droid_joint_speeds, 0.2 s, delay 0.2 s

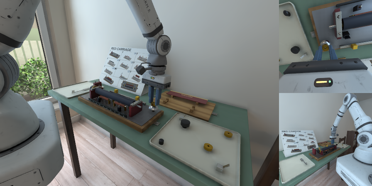R joints 5 28 117 0 36 163, 526 -37 74, 0 0 -100, -21 98 0, 23. Torso joints 467. Base. Camera 179 -402 307, 55 75 -37, 81 -58 4

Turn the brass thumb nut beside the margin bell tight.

[-0.01, 0.00, 0.00, 0.01, 0.00, 0.01, 0.66, 0.000, 0.000, 0.000, 0.00]
